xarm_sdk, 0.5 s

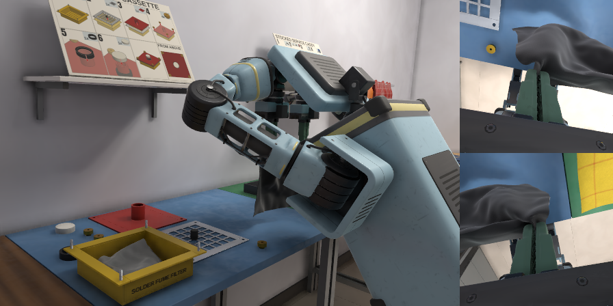R 369 -105 271, 0 0 -100, -2 -100 0, 2. L 371 77 277, -1 -1 -100, 1 -100 1, 2. Base. Camera -293 997 410, 66 -74 -15, -74 -67 4
right.set_servo_cartesian([369.4, -104.5, 271.0, 179.8, 0.2, -1.3])
right.set_gripper_position(17)
left.set_servo_cartesian([370.6, 76.8, 276.6, 179.5, 0.3, 0.6])
left.set_gripper_position(18)
base.move(0.0, 0.0, 0.0)

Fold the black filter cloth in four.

right.set_servo_cartesian([370.3, -104.6, 269.3, 179.9, -0.2, -12.4])
right.set_gripper_position(0)
left.set_servo_cartesian([369.4, 77.7, 272.8, 179.5, 0.3, 0.6])
left.set_gripper_position(0)
base.move(-0.1, 0.0, 0.0)
